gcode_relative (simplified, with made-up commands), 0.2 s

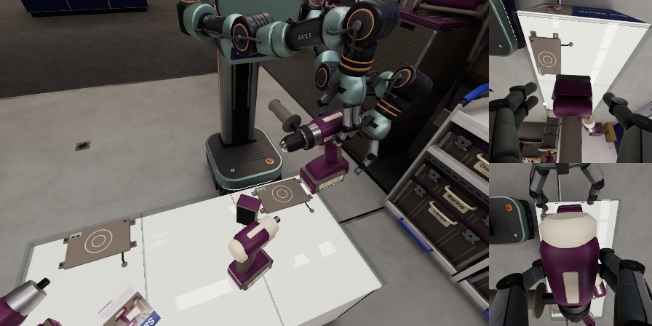R 662 -26 405, 0 0 -100, 100 3 0, 47, tips 0 -31 145, 12 33 147, -12 34 147. L 656 72 280, 1 -46 -89, 100 3 0, 100, tips 0 59 145, 12 -58 147, -12 -58 147. Camera 1021 -396 746, -66 26 -71, 34 94 3

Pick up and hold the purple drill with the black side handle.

T1 G91 G1 X0.0 Y0.0 Z0.0 A0.0 B0.0 C0.0 S32.3
T2 G91 G1 X2.5 Y-9.9 Z1.9 A0.2 B0.0 C0.3 S99.4
